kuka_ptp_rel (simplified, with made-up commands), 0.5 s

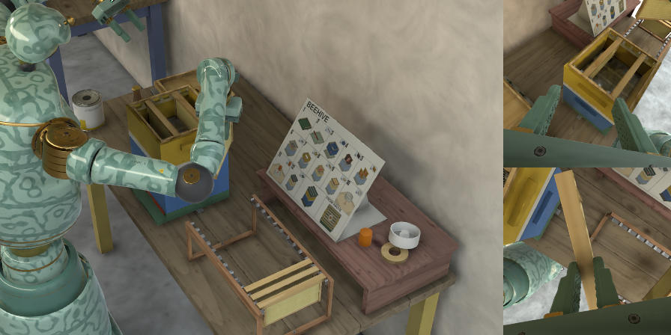R joints 89 49 -55 107 142 -139 62, 496 -246 395, 11 11 -99, 72 -69 0, 16. L joints 86 78 -54 118 135 -74 0, 476 250 458, 38 -66 -65, -87 -50 0, 62. Torso joints 271. Base. Camera -294 -1726 1664, 39 66 -64, 86 -51 0

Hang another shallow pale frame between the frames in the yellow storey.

R: PTP_REL {A1 3.33, A2 -18.34, A3 -4.54, A4 -6.46, A5 -2.11, A6 0.70, A7 -7.30}
R: GRIP(0.5)
L: PTP_REL {A1 -0.10, A2 0.03, A3 -0.03, A4 0.00, A5 -0.04, A6 0.10, A7 -0.11}
